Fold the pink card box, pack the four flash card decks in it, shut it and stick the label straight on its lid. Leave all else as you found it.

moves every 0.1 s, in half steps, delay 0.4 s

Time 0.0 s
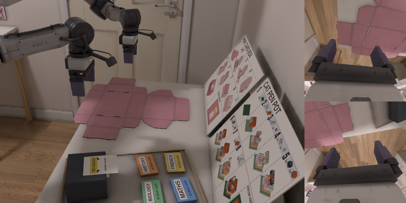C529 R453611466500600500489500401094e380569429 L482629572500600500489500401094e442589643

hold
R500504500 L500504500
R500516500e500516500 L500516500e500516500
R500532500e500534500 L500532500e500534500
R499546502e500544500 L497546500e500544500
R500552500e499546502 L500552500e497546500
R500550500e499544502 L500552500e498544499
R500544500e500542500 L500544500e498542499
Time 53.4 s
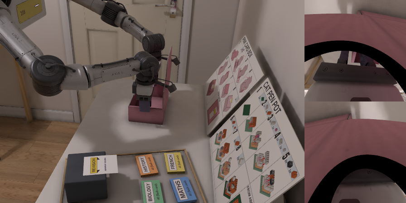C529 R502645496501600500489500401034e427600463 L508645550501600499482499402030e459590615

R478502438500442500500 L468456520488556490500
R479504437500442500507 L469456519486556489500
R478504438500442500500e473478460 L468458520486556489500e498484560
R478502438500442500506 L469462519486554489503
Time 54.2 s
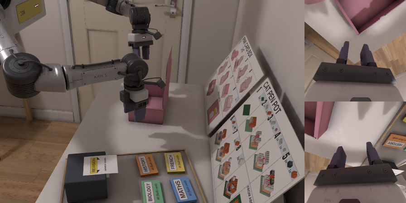C529 R492641472500600500564500423061e416591445 L495623558508597475417492445033e461584644

R478510438500442500500 L468476510488556490500
R478514438500442500500 L468478510488552490500
R478516438500442500500 L481486505492532494500
R480516442500446500500 L493496502
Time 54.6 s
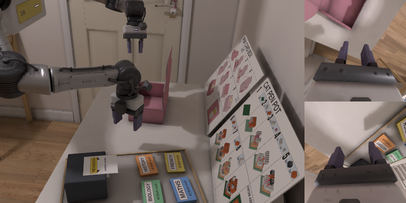C529 R487642456500600500593500462069e408587436 L486616561502592461401497489036e458583655

R488508464500466500500
R496502486
R502500501500498500500 L502500501500500500500
hold
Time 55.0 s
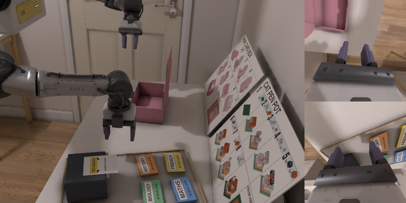C529 R482645443500600500600500504069e402585432 L482613562496590456401502514036e457583659

R500500500 B501500500
B508500500
B521500500
B536500500
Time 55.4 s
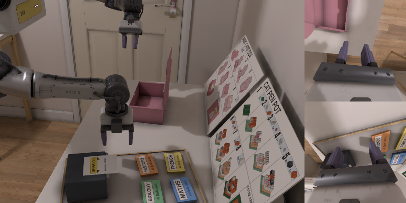C529 R482645441500600500600500510069e402584432 L482613563496590456401502514036e457583659

B548500500
L506498499 B555500500
B558500500
B557500500
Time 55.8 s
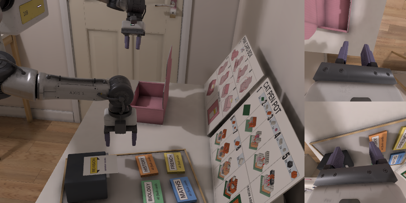C529 R489646441500600500600500509069e410585431 L490613562496590456401502514036e465583658

B551500500
B541500500
B527500500
B512500500
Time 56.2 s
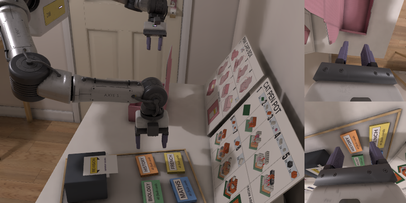C529 R514645438500600500600500509069e434585428 L515613559496590456401502514036e489583655

hold
hold
hold
hold
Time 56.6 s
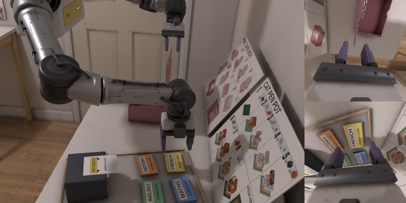C529 R528645436500600500600500509069e448585427 L529613558496590456401502514036e502583654

hold
hold
R500536500
R501570498
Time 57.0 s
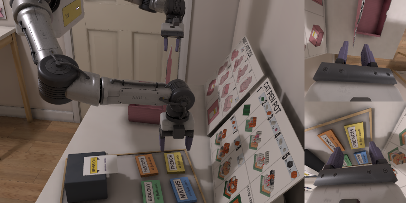C529 R527645437500600500600500509069e447585427 L527613558496590456401502514036e502583654

R500578500
R498562499498500499497
R500538497
R501516498
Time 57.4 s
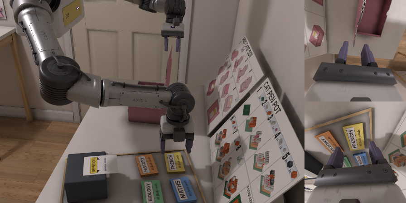C529 R527653436500600500600500509069e448588429 L527613558496590456401502514036e502583654

hold
R499500502500498500497
hold
R500500500500500500497
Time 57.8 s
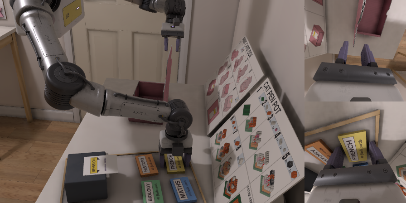C529 R527662436500600500600500509068e449591431 L527613558496590456401502514036e502583654

hold
R500500500500500500497
hold
R500500500500500500497
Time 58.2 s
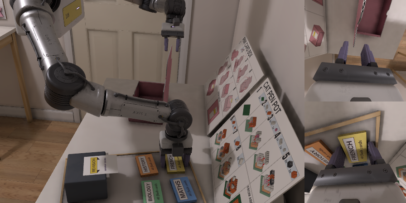C529 R527662436500600500599500510060e449592431 L527613558496590456401502514036e502583654

hold
R500496500500500500497
R500472500
R499442502500500500497
